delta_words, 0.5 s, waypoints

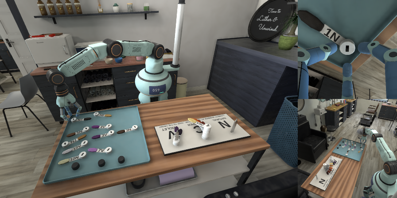R -481 521 664, 0 100 0, -96 0 -29, 40, tips 0 -28 147, 25 14 146, -24 14 147. Base. Camera 567, -2 53 85, 100 3 0

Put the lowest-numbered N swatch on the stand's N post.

R down 24 open 1t500500499i500500500m500500500 B500500500
